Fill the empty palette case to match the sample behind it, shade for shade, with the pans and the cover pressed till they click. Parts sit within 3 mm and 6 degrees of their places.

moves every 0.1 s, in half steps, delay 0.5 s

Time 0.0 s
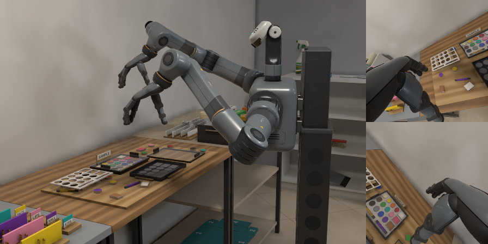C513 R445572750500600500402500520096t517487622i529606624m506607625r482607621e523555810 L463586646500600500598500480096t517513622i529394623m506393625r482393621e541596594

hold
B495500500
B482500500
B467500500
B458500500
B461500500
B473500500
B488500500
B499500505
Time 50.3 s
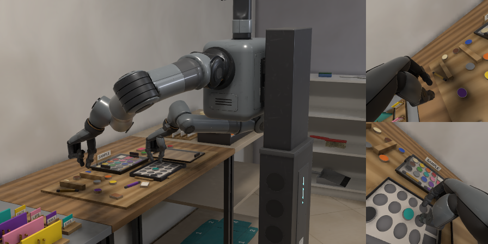C513 R465639721498600501416498554006t517530624i525562624m506544575r487540566e570607739 L409623645499600500591501458003t517468624i525440625m506456575r487460567e465549553

R515500601
R512500600
R513498602
R515500601
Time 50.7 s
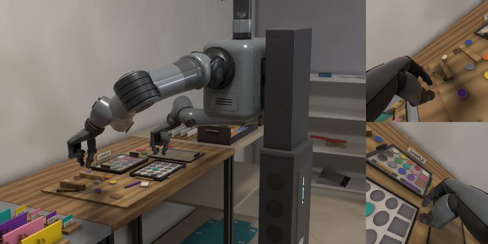C513 R468639743499600500416499554006t517530624i525562624m506544575r487540566e578601748 L409623645499600500591501458003t517468624i525440625m506456575r487460567e465549553

R515500601
R513500602e506464530
R513502602e500466529
R513506595
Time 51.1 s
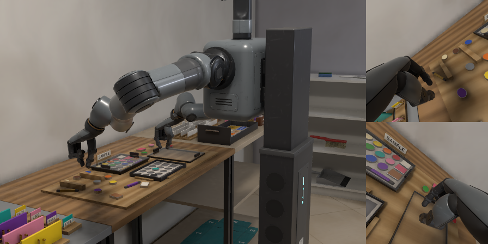C513 R471639763499600500416499554006t517530624i525562624m506544575r487540566e584594755 L410623645499600500591501458003t517468624i525440625m506456575r487460567e465549553

R510518568
R506528537
R503528515
R502520503500498500500
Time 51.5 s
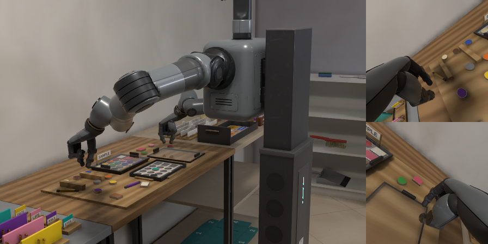C513 R475639788499600500416499554006t517530624i525562624m506544575r487540566e586587761 L410623645499600500591501458003t517468624i525440625m506456575r487460567e465549553

R501514497
R501512497
R500508500
hold
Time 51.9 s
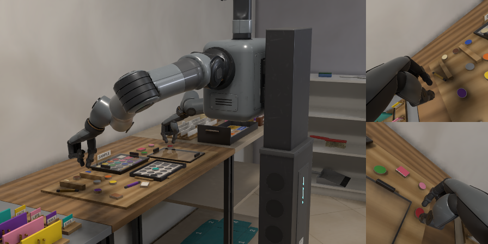C513 R476644801499600500416499554006t517530624i525562624m506544575r487540566e585584763 L409623645499600500591501458003t517468624i525440625m506456575r487460567e465549553

Ri500500501
L500500500
Rt500503500i500499500
Rt500505500i500495500
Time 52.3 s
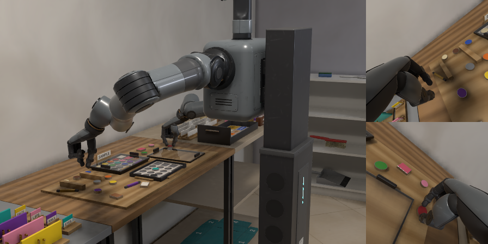C513 R476647801498600500415498553006t517530624i525562624m506544575r487540566e584585763 L409623645499600500591501458003t517468624i525440625m506456575r487460567e465549553

hold
Rt500506500i500495500
Rt500506499i499493499
Rt500506500i499493500
Rt500502499i500497499
Rt501506498i500494497m500500499r500500499
Rt501510496i499491495m500500497r500500497
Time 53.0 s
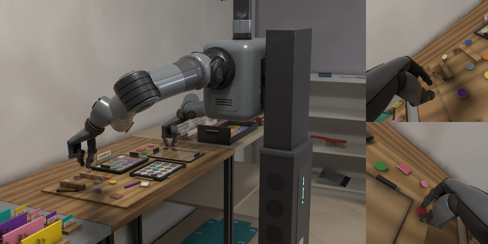C513 R476646801498600500415498553003t517532624i525560626m506544575r487540566e584585763 L410623644499600500591501458003t517468624i525440625m506456575r487460567e465549553

Rt501512496i499488495
Rm500500497r500500497
R504506499m500500497r500500497
Rm500500497r500500497 L499500503
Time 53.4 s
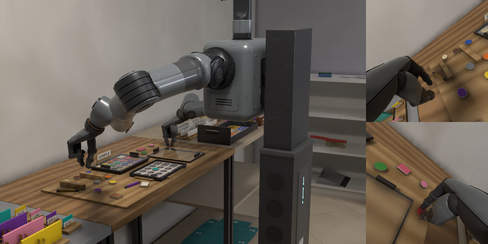C513 R476646801498600501415498553000t516535624i524556626m506544575r487540566e584585763 L410623644499600500591501458003t517468624i525440625m506456575r487460567e465549553

R503506501
R503502501m500500497r500500497
R503488501
R501470497
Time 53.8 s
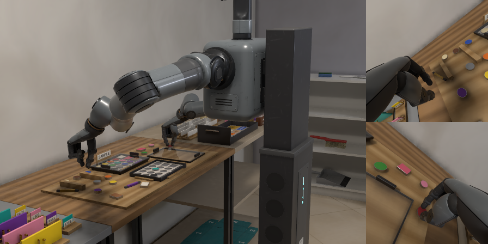C513 R476646801498600501415498553000t516535624i524557625m506544572r487540563e584585763 L410623644499600500591501458003t517468624i525440625m506456575r487460567e465549553

R496458476m500500497r500501498
R490456449 L501500497
R482470423
R478486406m500501498r500502499
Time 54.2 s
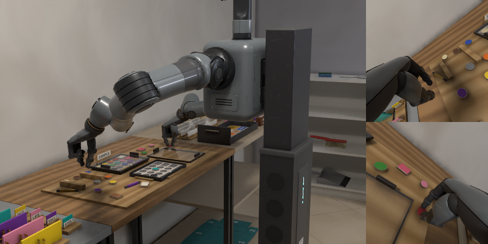C513 R476646801498600500415498553000t516535624i524557625m506544569r487540560e584585763 L409623645499600500591501458003t517468624i525440625m506456575r487460567e465549553

R479496401
R481500400
R480502398
R480500398
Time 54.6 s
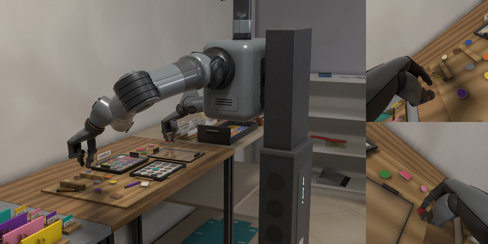C513 R476639796498600500415499553000t515535624i524557625m506544565r487541557e586583763 L409623645499600500591501458003t517468624i525440625m506456575r487460567e465549553

R480500398e472530476
R480500398e469528475
R478500399e464532471
R479502401e462532468
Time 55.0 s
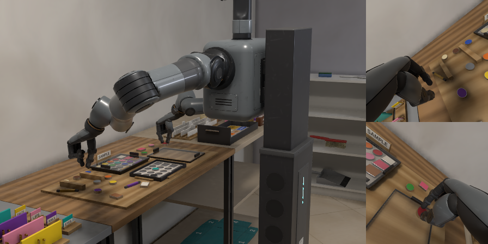C513 R471637774498600500415498553000t515535624i524557625m506545563r486543556e584590759 L409623645499600500591501458003t517468624i525440625m506456575r487460567e465549553

R481504400e459530465
R483508406e461528463
R486516432e473520470
R492526460e487512480
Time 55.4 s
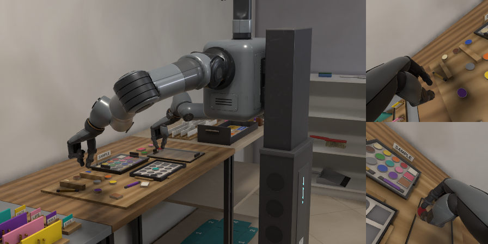C513 R466637752498600501415498553000t515535624i524557625m506545563r486543556e578597753 L409623645499600500591501458003t517468624i525440625m506456575r487460567e465549553

R499520484e496506491 L501500502
R501506497498502501500e501502497
hold
R500500500500500500500
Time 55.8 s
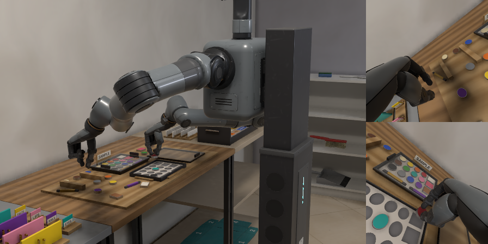C513 R462637730498600501415498553000t515535624i524557625m506545563r486543556e569604745 L409623645499600500591501458003t517468624i525440625m506456575r487460567e465549553

R500502500
R501508497
R499516496
R501516497
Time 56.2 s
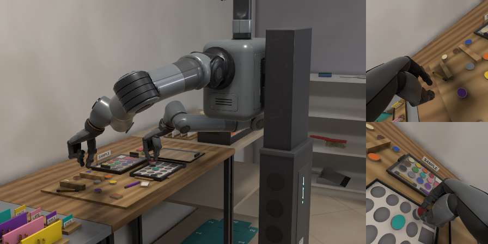C513 R461641725498600500416499554000t515535624i524557625m506545563r486543556e568606743 L410623645499600500591501458003t517468624i525440625m506456575r487460567e465549553

R502514499
hold
hold
hold
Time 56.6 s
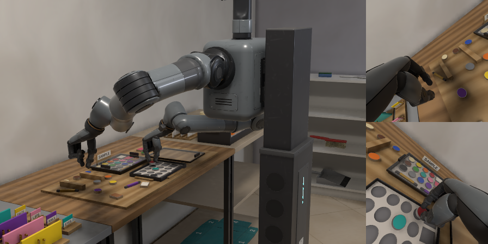C513 R461642724498600500416499554000t515535624i524557625m506545563r486543556e568606743 L409623645499600500591501458003t517468624i525440625m506456575r487460567e465549553

R500518500
R500532500
R503536498499500498500
hold
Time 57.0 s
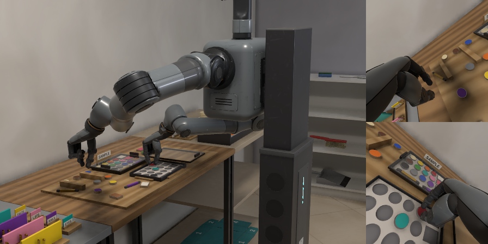C513 R461645724498600500416499554000t515535624i524557625m506545563r486543556e568606742 L410623645499600500591501458003t517468624i525440625m506456575r487460567e465549553

R503520501
R502502499
R502500499
hold
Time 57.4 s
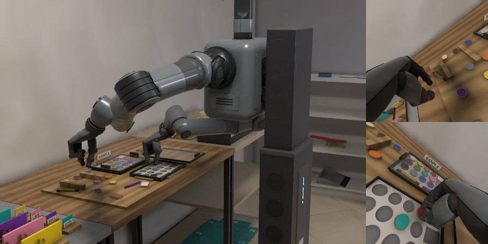C513 R460645724497600501416497554000t514534624i524556625m506545563r486543556e568606742 L410622644499600500591501458003t517468624i525440625m506456575r487460567e465549553

hold
R502500499
hold
R502498499t503508498i499493497m500499503r500499502
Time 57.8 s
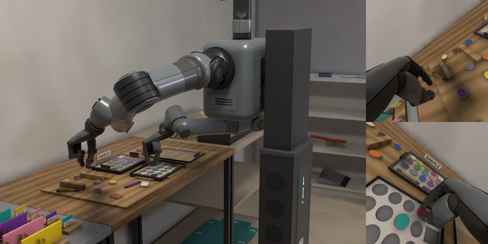C513 R461645724498600500416498554000t514534624i524556625m506545563r486543556e568606741 L409623645499600500591501458003t517468624i525440625m506456575r487460567e465550553

Rt503501499i500500499m500498507r500499505
Rt503496500i501505500m500500508r500498509
R500496500m500501507r500499508
R500488500t501495501i500505500m500501506
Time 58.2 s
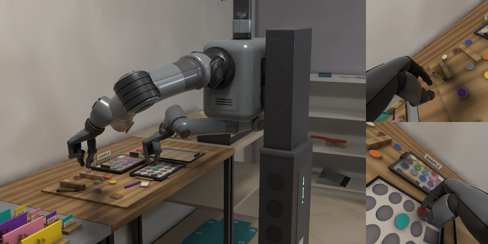C513 R461645724498600500416498554000t514535624i524557625m506545563r486543556e568606741 L409623645499600500591501458003t517468624i525440625m506456575r487460567e465549553

R499482506t500498500i500502500r500500502
R498476533
R495474564e503480534
R491482588
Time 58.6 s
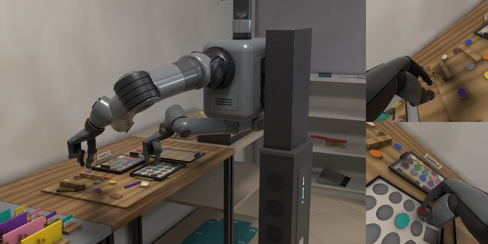C513 R461645724498600500416498554000t516534623i525559625m506543569r487541561e568606741 L410623645499600500591501458003t517468624i525440625m506456575r487460567e465549553

R491494602
R492500607
R491500605
R489498606
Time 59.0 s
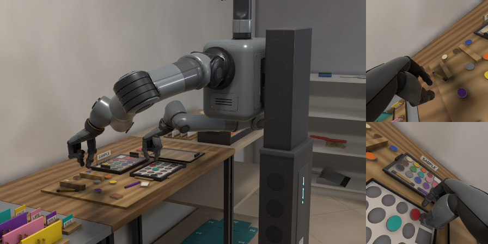C513 R461640729498600500416498554007t517530623i525563625m506544575r487540566e568605743 L409623645499600500591501458003t517468624i525440625m506456575r487460567e465549553

R492500607e497470536
R492500607
R492500607
R491498605
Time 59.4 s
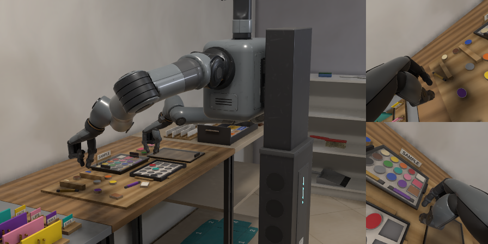C513 R459639751498600500416499554007t517530623i525563625m506544575r487540566e570600751 L410623645499600500591501458003t517468624i525440625m506456575r487460567e465549553

R492500607
R492502607
R492506599
R494518574
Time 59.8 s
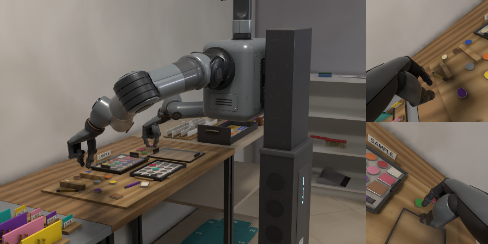C513 R457639774498600500416499554007t517530623i525563625m506544575r487540566e570594758 L410623645499600500591501458003t517468624i525440625m506456575r487460567e465549553

R497528543502500499500
R499528517
R499518503
R501516497
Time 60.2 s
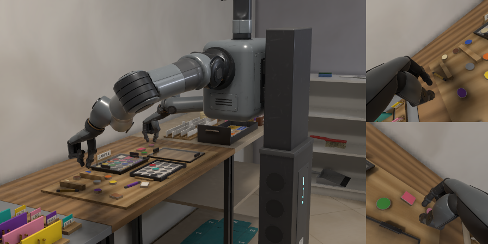C513 R455640795499600500416499554007t517530623i525563625m506544575r487540566e566588764 L410623645499600500591501458003t517468624i525440625m506456575r487460567e465549553

R502514499
R500508500
hold
R502504499
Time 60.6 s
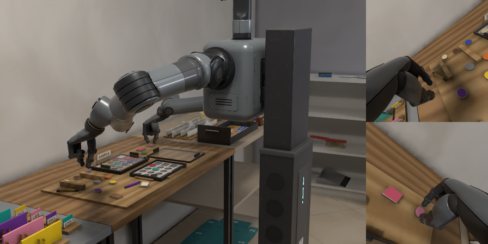C513 R454645806499600500416499553007t517530623i525563625m506544575r487540566e561587765 L409623645499600500591501458003t517468624i525440625m506456575r487460567e465549553

L500500500
Rt500503500i500497500
Rt500505500i500495500
R502504499500500500500i500494500
Rt500505500i499493500
Rt500505500i499492499
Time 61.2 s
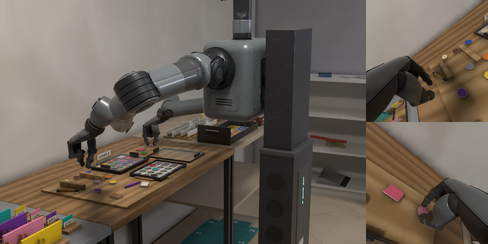C513 R454646806499600500416499554007t517530623i525562625m506544575r487540566e560588764 L410623645499600500591501458003t517468624i525440625m506456575r487460567e465549553

R502508499t500505500i499491499
Rt500501500
Rt501505498i500492497m500499499
R503508501t501509497i499489495m500500497r500500497 L499500503
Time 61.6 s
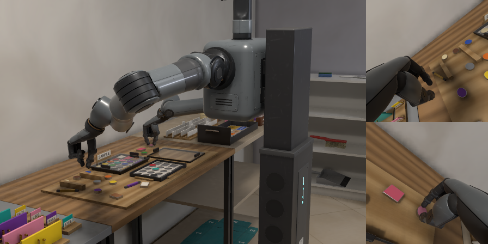C513 R454646806498600501416498554003t517533624i525560626m506544575r487540566e561588764 L410623645499600500591501458003t517468624i525440625m506456575r487460567e465549553

Rt502512496i499487494
R504508499m500500497r500500497
Ri499487495m500500497r500500497
R504506499m500500497r500500497
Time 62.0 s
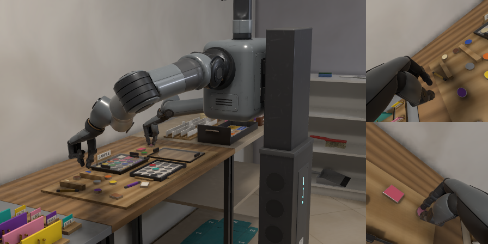C513 R454646806498600501416498554000t516535624i524555626m506544575r487540566e560588764 L410623644499600500591501458003t517468624i525440625m506456575r487460567e465549553

hold
R504502499m500500497r500500497
R503488501
R502472496
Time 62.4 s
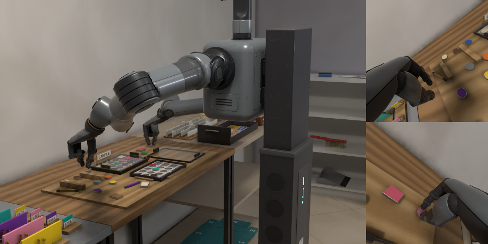C513 R454646806498600501416498554000t516534624i524556626m506544572r487541564e560588764 L410623645499600500591501458003t517468624i525440625m506456575r487460567e465549553

R503458476m500500497r500501498
R507456450e528492505 L501500497
R510470426
R515488408m500501498r500501499
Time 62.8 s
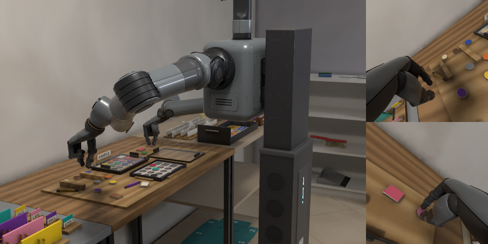C513 R454646806499600500416499554000t516534624i524556626m506544568r487541560e561588764 L410623645499600500591501458003t517468624i525440625m506456575r487460567e465549553

R518498401
R518500401
R517500400
R517500400
